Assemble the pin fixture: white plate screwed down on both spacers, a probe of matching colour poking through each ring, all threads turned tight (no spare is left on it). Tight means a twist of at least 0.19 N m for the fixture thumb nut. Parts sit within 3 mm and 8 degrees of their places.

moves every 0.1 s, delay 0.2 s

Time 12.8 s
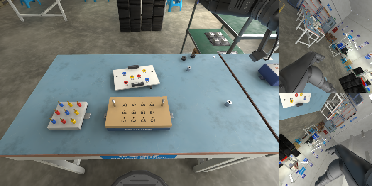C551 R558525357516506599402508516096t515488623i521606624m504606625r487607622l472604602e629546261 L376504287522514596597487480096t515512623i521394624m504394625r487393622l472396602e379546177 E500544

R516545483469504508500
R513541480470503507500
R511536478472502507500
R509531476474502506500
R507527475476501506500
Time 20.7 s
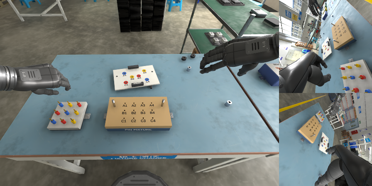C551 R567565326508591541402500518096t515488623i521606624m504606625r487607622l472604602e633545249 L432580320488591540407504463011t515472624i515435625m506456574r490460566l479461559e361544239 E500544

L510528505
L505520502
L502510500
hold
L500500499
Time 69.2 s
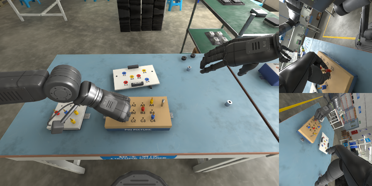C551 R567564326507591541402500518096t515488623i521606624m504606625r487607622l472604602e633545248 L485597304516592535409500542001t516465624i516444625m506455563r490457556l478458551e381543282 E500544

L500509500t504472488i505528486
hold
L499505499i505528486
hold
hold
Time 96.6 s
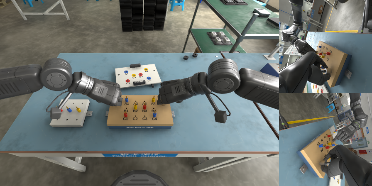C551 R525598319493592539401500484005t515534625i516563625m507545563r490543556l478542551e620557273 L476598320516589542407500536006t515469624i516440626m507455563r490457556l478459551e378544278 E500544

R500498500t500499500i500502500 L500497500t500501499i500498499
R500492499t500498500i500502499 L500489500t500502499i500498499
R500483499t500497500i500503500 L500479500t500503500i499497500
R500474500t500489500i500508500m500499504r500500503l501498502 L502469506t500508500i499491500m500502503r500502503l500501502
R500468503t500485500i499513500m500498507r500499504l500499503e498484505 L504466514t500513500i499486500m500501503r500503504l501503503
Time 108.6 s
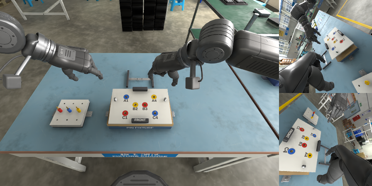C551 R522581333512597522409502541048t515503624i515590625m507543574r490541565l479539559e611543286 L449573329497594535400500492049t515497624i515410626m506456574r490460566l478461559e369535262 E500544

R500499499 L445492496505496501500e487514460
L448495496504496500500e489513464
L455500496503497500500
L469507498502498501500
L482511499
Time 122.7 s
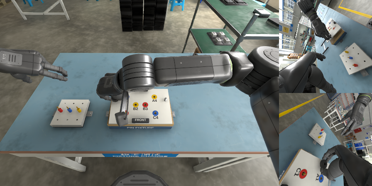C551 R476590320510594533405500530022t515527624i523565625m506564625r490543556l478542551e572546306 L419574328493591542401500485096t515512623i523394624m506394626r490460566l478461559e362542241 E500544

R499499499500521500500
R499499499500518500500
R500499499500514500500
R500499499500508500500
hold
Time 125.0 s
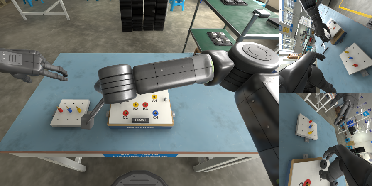C551 R476589320521594526422500563041t515519624i524574625m506575625r490541565l478539559e563545308 L419574328493591542401500485096t515512623i523394624m506394626r490460566l478461559e362542241 E500544

R501485499
hold
R501497499
hold
hold
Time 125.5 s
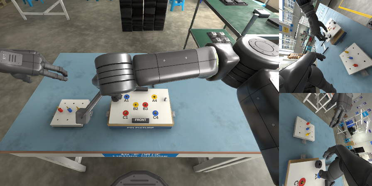C551 R476583320521594526422500563041t515519624i524574625m506575625r490541566l479539559e563542308 L419574328493591542401500485096t515512623i523394624m506394626r490460566l478461559e362542241 E500544

B502496500
B506486500
B513472500
B518459499
B522450499
B523447498
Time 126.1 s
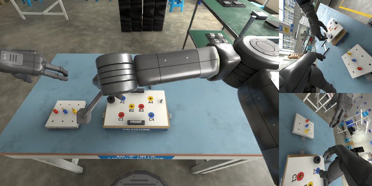C551 R477583320522594527422500563041t515519624i524574625m506575625r490541566l479539559e562542307 L420573328494591542401500485096t515512623i523394624m506394626r490460566l478461559e361542241 E500544

B522451499
B518460499
B513473500
B506488500
hold
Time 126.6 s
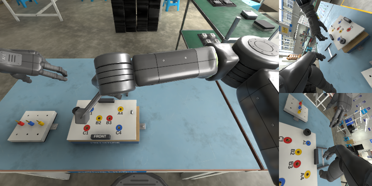C551 R475583319521594526422500563041t515519624i524574625m506575625r490541566l479539559e561542307 L418573328493591542401499484096t515512623i523394624m506394626r490460566l478461559e361542240 E500544

L497499498500500499500
hold
hold
hold
hold
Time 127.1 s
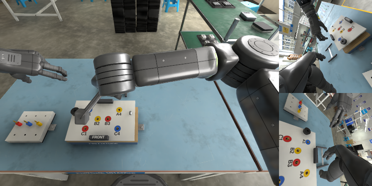C551 R476583320522594527422500563041t515519624i524574625m506575625r490541566l479539559e563542308 L419573328494591542401500485096t515512623i523394624m506394626r490460566l478461559e363542241 E500544

hold
hold
hold
hold
R508500506500501501500
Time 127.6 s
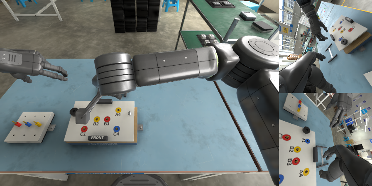C551 R476583320521594526422500563041t515519624i524574625m506575625r490541566l479539559e563542308 L419573328494591541401500485096t515512623i523394624m506394626r490460566l478461559e363542241 E500544

R515501514499503502500
R524502524498505503500
R530503532498506503500
R536504538497507504500
R539504541497508504500
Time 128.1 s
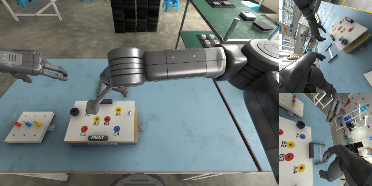C551 R484585328520595523426499567041t515519624i524574625m506575625r490541566l479539559e572544307 L419573328494591541401500485096t515512623i523394624m506394626r490460566l478461559e363542241 E500544

R541504542497508504500e534507490
R542505543497508504500e531505489
R542505543497508504500
R541504543498508505500
R541505543498508505500
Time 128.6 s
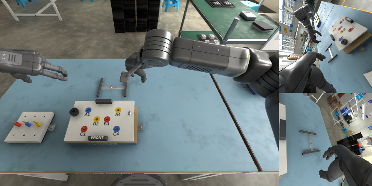C551 R505588350516598515436498577041t515519624i524574625m506575625r490541566l479539559e587548302 L419574328494591542401500485096t515512623i523394624m506394626r490460566l478461559e362542241 E500544

R541504543497508505500
R541504543497509504500
R541505543497509504500
R541505543498508504500e504502498
R541505543498508504500e500502500
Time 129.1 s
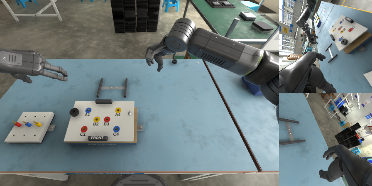C551 R522590368510599509447498585041t515519624i524574625m506575625r490541566l479539559e594552298 L418574328494591541401500485096t515512623i523394624m506394626r490460566l478461559e362543241 E500544

R541504543498508504500e496501502
R541504542497509505500
R539505540497510506500
R537506538496511506500
R533510534498508504500
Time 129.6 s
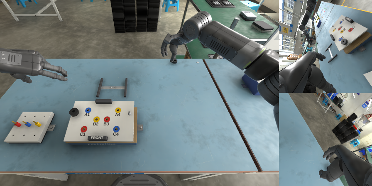C551 R543593390502600502461499592041t515519624i524574625m506575625r490541566l479539559e591552299 L418573328494591541401500485096t515512623i523394624m506394626r490460566l478461559e362542241 E500544

R529513530
R520517520
R512517510
R505511503
R502504500500501500500
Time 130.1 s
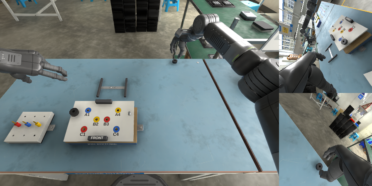C551 R553600401499600500466500594041t515519624i524574625m506575625r490541566l479539559e581555303 L418573328494591541401500485096t515512623i523394624m506394626r490460566l478461559e362542240 E500544

hold
hold
hold
R502506499
R502513499
R502518499
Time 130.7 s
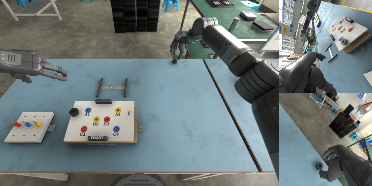C551 R553602401500600500467500594041t515519624i524574625m506575625r490541566l479539559e581555303 L418573328494591542401500485096t515512623i523394624m506394626r490460566l478461559e362543240 E500544

R502516499
R502514499
R501512499
R501506499
hold
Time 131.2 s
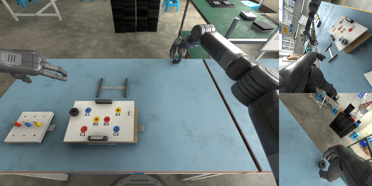C551 R553609401499600500467500594041t515519624i524574625m506575625r490541566l479539559e580559303 L418573328494591541401500485096t515512623i523394624m506394626r490460566l478461559e362542240 E500544

R501499499
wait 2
Rt500505500i500495500m500495500
hold
Ri500495500m500495500
Rt500504500i500494500m500495500
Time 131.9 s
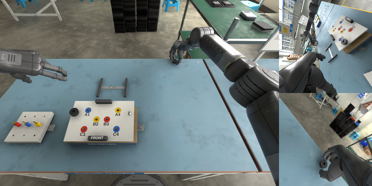C551 R553611401500600500467500594034t515522624i524571626m506571625r490541566l479539559e579560303 L418573328494591541401500485096t515512623i523394624m506394626r490460566l478461559e362542240 E500544

Ri500495500m500495500
Rt500504500i500494500m500495500
Rt500504500i500494500m500495500
Rt500499500i499499500m500495500
Rt501503499i499498499m500499499
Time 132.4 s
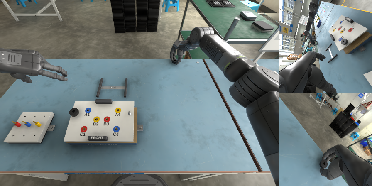C551 R553610401500600500467500594024t514525625i524564626m506565626r490541566l479539559e579560303 L418573328494591541401500485096t515512623i523394624m506394626r490460566l478461559e362542240 E500544

Rt501510497i499496498m500498498r500500498l500500499
Rt501515497i499494498m500496498r500500497l500500497
Rm500495498
R500494498i499493498r500500497l501500497
R500486496m500494498r500500497
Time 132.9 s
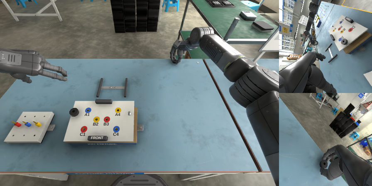C551 R553611401500600500467500594022t515527624i524564625m506564625r490541564l479540557e579560303 L418573328494591541401500485096t515512623i523394624m506394626r490460566l478461559e362542240 E500544

R498478490l501501498e517489496
R495474479500499500500t501513497r500500497l500500498e529489491
R492476472500495500500l500500498
R492482472500488500500r500501497l500500498
R492486473500483500500m500493497r500501497l500501498
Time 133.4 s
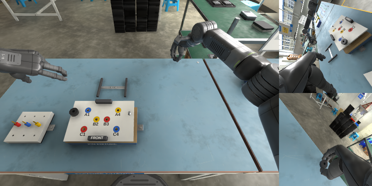C551 R551601394500600500463500593022t515527624i524563625m506564625r490540559l479540553e589556300 L418573328494591541401500485096t515512623i523394624m506394626r490460566l478461559e362542240 E500544

R490487469500480500500
R488485462500480500500
R486483456499480500500r500501499l500501499
R485482453499480501500e521497486
R484482452499480501500e520496486
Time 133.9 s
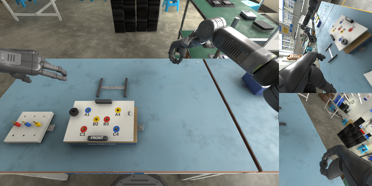C551 R545594377500600500436500577022t515527624i524563625m506564625r490542557l478541551e600556294 L418573328494591541401500485096t515512623i523394624m506394626r490460566l478461559e362542240 E500544

R485483452499480501500e518496487
R484483452499480500500
R484482452499480500500
R484481452500479500500
R485482452500480501500
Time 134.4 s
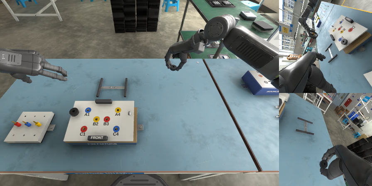C551 R537587357500600500416500554022t515527624i524563625m506564625r490542556l478542551e608555288 L418573328494591541401500485096t515512623i523394624m506394626r490460566l478461559e362542241 E500544

R484482452499480501500
R485484454499480500500e504495497
R486484458499480500500e502494499
R489487464499481500500
R491490472499481501500
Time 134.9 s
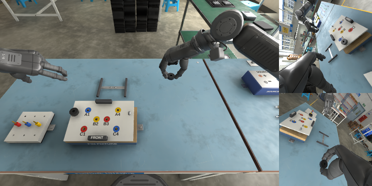C551 R530579335500600500403500524022t515527624i524563625m506564625r490542556l478542551e611553285 L418573328494591541401500485096t515512623i523394624m506394626r490460566l478461559e362542241 E500544

R491494474500483500500
R490497471500489500500
R491502472t502514496m499494498r499501499
R495509480
R498511490
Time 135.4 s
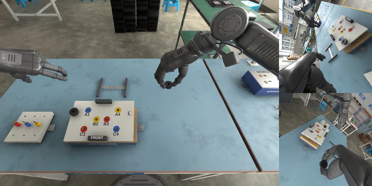C551 R524578321500600500400500502022t515527624i524563625m506564625r490543556l478542551e611553285 L418573328494591541401500485096t515512623i523394624m506394626r490460566l478461559e362542241 E500544

R500507497
hold
hold
hold
B500501500
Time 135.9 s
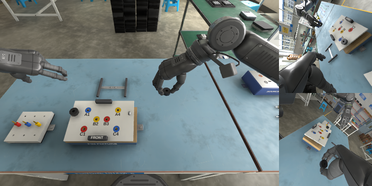C551 R524580319500600500400500502022t515527624i524563625m505564625r490543556l478542551e612555285 L418573328494591541401500485096t515512623i523394624m506394626r490460566l478461559e362542241 E500544

B496508500
B490521500
B484536501
B479547501
R494498497500499499500 B476552501
B476551501
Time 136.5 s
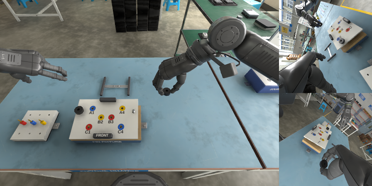C551 R523580319500600500400500502022t515527624i524563625m505564625r490543556l478542551e610555284 L418573328493591541401500484096t515512623i523394624m506394626r490460566l478461559e361543240 E500544

Rt500513496 B480543501
B486532501
B493517500
hold
hold
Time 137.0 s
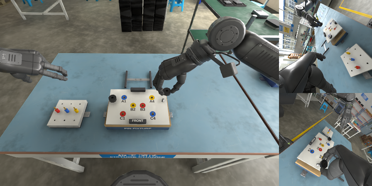C551 R525580320501600500400501501022t514527624i524563625m505564625r490543556l478542551e613555285 L419573329494591542401501485096t515512623i523394624m506394626r490460566l478461559e363542242 E500544

hold
hold
hold
hold
hold
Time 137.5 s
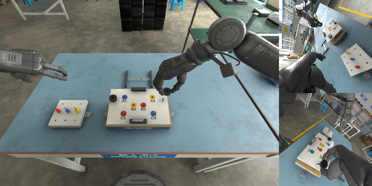C551 R524581319500600499400500501022t514527624i524563625m505564625r490543556l478542551e611555285 L418573328493591541401500485096t515512623i523394624m506394626r490460566l478461559e362542241 E500544

hold
R502500499 L503499499t500499500i500502501
R501505499 L507499498499501500500t500494501i500510501m500506499
R501510498 L514499497497503500500t500489501i500515501m500512499
R501513498 L524500496495506501500t500485501i500512500m500512500
